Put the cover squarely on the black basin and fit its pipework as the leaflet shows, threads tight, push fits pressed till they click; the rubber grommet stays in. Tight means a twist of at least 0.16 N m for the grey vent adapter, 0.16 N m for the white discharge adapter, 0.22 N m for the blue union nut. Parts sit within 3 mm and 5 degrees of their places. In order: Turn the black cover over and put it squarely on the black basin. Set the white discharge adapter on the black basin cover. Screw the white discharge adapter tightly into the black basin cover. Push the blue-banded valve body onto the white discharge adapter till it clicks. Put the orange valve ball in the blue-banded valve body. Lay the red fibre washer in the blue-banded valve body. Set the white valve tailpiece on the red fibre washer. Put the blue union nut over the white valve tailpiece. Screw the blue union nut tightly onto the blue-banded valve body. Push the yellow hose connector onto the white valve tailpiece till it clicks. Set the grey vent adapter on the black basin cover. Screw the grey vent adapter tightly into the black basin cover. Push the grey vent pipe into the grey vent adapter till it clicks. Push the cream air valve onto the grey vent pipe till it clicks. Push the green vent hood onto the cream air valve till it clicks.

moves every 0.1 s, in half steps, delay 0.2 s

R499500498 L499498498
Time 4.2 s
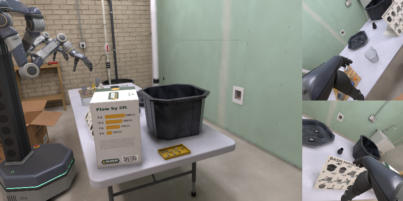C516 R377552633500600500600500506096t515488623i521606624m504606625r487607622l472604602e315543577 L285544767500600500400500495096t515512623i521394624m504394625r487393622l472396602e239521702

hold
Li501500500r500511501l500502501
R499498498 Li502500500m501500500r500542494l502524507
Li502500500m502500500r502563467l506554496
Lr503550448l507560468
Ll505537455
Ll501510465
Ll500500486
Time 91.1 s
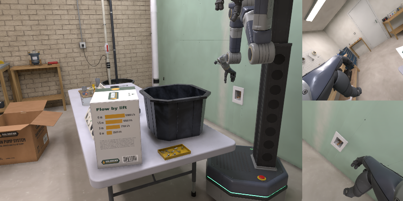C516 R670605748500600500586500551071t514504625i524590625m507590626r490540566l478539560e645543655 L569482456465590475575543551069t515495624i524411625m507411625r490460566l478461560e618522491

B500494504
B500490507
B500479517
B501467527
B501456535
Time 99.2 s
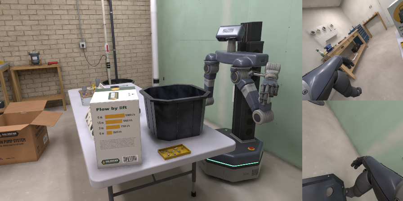C516 R600707819500600500555500583071t514504625i524590625m507590626r490540566l478539560e618644725 L636585512479591463545542578069t515495624i524411625m507411625r490460566l478461560e665623566

R500552500e498540501 L500552500e496550509
R501546502e498540501 L501546502e499546506
R500540500e500540500 L501540502e500540500
R500540500e500540500 L500538500e500540500
R502542499e500540500 L500540500e500540500
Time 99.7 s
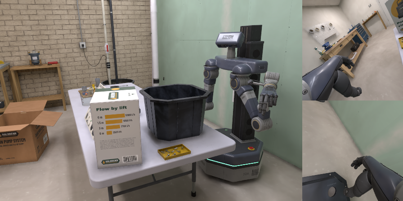C516 R601720819500600500555500583071t514504625i524590625m507590626r490540566l478539560e618655725 L636598512479591463545542578069t515495624i524411625m507411625r490460566l478461560e664636567

R500542500e500540500 L500540500e500540500
R500540500e500540500 L501540502e500540500
R500538500e500540500 L501540502e500540500
R500538500e500540500 L500538500e502540499
R500540500e500540500 L500538500e502540499
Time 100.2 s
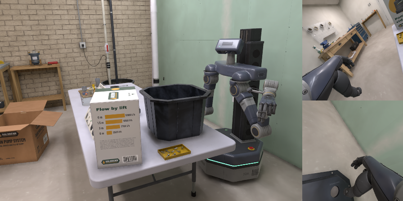C516 R601731819500600500555500583071t514504625i524590625m507590626r490540566l478539560e618666725 L636609512479591463545542578069t515495624i524411625m507411625r490460566l478461560e664647567

R500542500e500540500 L503540501e500540500
R500540500e500540500 L503540501e500540500
R500538500e500540500 L500538500e499538498
R500532500e500540500 L500532500e502534492
R500522500e502534499 L500520500e504524488
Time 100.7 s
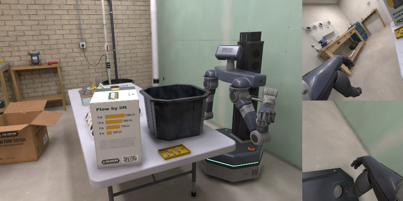C516 R600742819500600500555500583071t514504625i524590625m507590626r490540566l478539560e618678725 L636620512479591463545542578069t515495624i524411625m507411625r490460566l478461560e664658567

R500510500 L501508502
hold
hold
hold
hold
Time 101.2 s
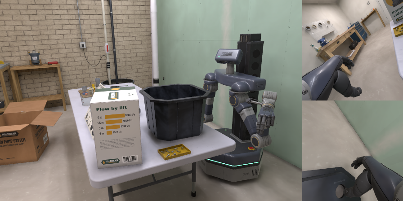C516 R600746819500600500555500583071t514504625i524590625m507590626r490540566l478539560e618684725 L636624512479591463545543578069t515495624i524411625m507411625r490460566l478461560e665663565

R508524502
R517548501500502500500 L500500500
R519558500
R515554502500502500500
R510546501
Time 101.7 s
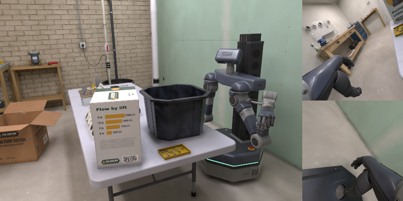C516 R603753819500600500556500583071t514504625i524590625m507590626r490540566l478539560e618684726 L636624512479591463545542578069t515495624i524411625m507411625r490460566l478461560e665663565

R506536501
R503530501
R500528500
R499530498
R500530500
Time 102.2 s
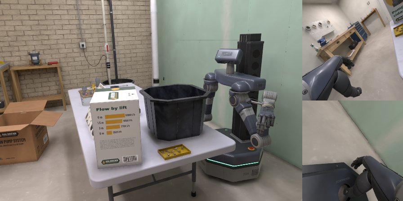C516 R605764819500600500556500583071t514504625i524590625m507590626r490540566l478539560e617683729 L636624512479591463545542578069t515495624i524411625m507411625r490460566l478461560e665663565

R500528500
R500524500
R500514500
hold
Rr500501502
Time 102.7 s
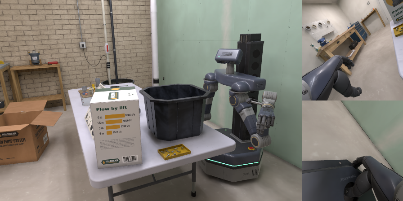C516 R605771820500600500556500583071t514504625i524590625m507590626r490540565l478539560e615683733 L636624512479591463545542578069t515495624i524411625m507411625r490460566l478461560e665663565

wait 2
Rt501502500i500495500m500495500
Rr500500501
Rt500503500i500495500m500495500
Rt500503500i500495500m500495500
Ri500495500m500495500
Rt500503500i500495500m500495500
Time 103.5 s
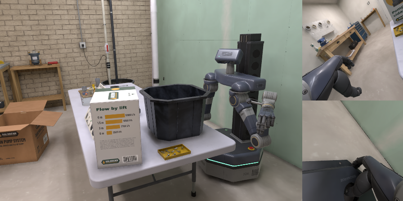C516 R605771820501600500556499583065t515506625i524585625m507585626r490540565l478539560e615683733 L636624512479591463545542578069t515495624i524411625m507411625r490460566l478461560e665663565

Ri500495500m500494500
Rt500503500i500495500m500494500
Rt500503500i500495500m500494500
Rt500504500i499500500m500499500
Rt500504500i500501500
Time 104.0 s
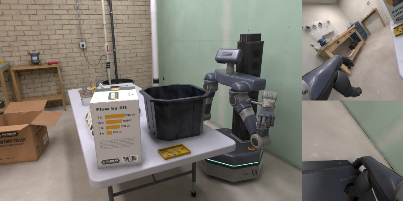C516 R605771820501600500556499583053t515510625i524578625m507577626r490540565l478539560e615683733 L636624512479591463545542578069t515495624i524411625m507411625r490460566l478461560e665663565

R500504496498500501500t500504500m500500499
Rt500505500
Rt500505500
Rt500505500
Rt500501500i500499500
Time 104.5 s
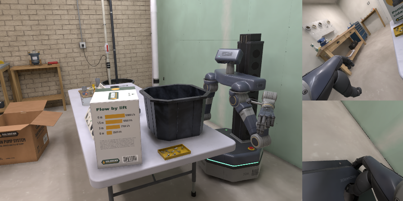C516 R605771820500600500556500583047t515515625i524579626m507577625r490540566l478539560e615683733 L636624512479591463545542578069t515495624i524411625m507411625r490460566l478461560e665663565

Rt501521495i499489498m499489497r500500499l501500499
Rt504541485i498478495m499479493r500500497l501500497
Rt506552474i497471492m499473489
Rt506550475m499473489r500500497l501500497
Rt506548477m499472489r500500497l500500498
Rl500500498
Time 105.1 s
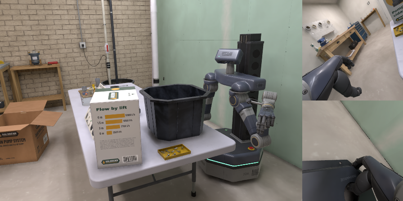C516 R605771819501600501556498583038t516523623i524577625m506576625r490541563l479539557e615683733 L636624512479591463545542578069t515495624i524411625m507411625r490460566l478461560e665663565

Rt505546477i497471491r499500497l500500498
hold
Rm499471488r500501497l500501498
R501500502
R501494502
R501488502t505546478r500501498l500501498
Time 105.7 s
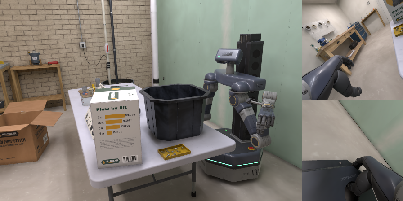C516 R605771819502600503556497583038t516524623i523577625m507576625r490541559l479540554e615683732 L636624512479591463545542578069t515495624i524411625m507411625r490460566l478461560e665663565

R499482503
R497478502
R498478501
R498470501491500508500
R498468501
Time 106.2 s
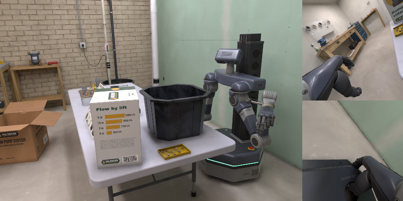C516 R605769819502600503556496583039t516523623i523577625m507577625r490542556l478541551e616683730 L636624512479591463545542578069t515495624i524411625m507411625r490460566l478461560e665663565

R498472501
R500476500
R501474502
R501474502
R500480500
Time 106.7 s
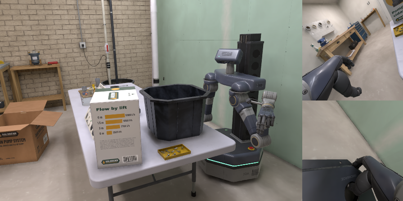C516 R605762819501600502556497583039t516523623i523577625m507577625r490542556l478541551e617684727 L636624512479591463545543578069t515495624i524411625m507411625r490460566l478461560e665663565

hold
hold
hold
R500496500490500506500
hold
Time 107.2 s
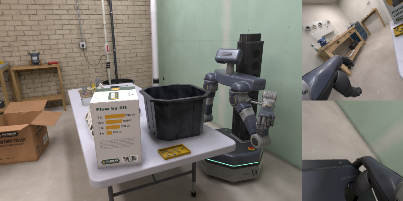C516 R605759819501600502556497583039t516523623i523577625m507577625r490542556l478541551e618684726 L636624512479591463545542578069t515495624i524411625m507411625r490460566l478461560e665663565

R501494502490502506500
hold
hold
R499496498492500505500
Rt504546478i498471492l500501500
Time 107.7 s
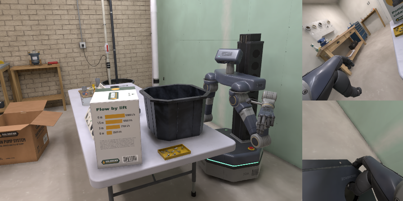C516 R605759819500600501557499582039t516523623i523577625m507577625r490542556l478541551e617684727 L636624512479591463545542578069t515495624i524411625m507411625r490460566l478461560e665663565

R500492500 L502498499
R500486500492500505500e501492502 L502492499e500492500
R500480500e501482502 L502484499e500484500
R500474500e499474503 L500478500e499478503
R500468500e499470503 L500472500e499472503
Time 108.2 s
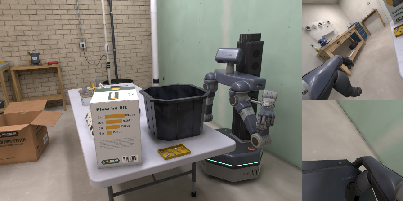C516 R605757819500600500556500583038t514523623i524577625m508577625r490543556l478542551e618683727 L636623512479591463545543578069t515495624i524411625m507411625r490460566l478461560e665663565

R500462500e499464503 L502466499e498466501
R501456502e499460503 L502462499e500460500
R500450500e499460503 L502456499e501456497
R500446500e500460500 L503450501e502452492
R498452501e499460503 L500456500e501456494
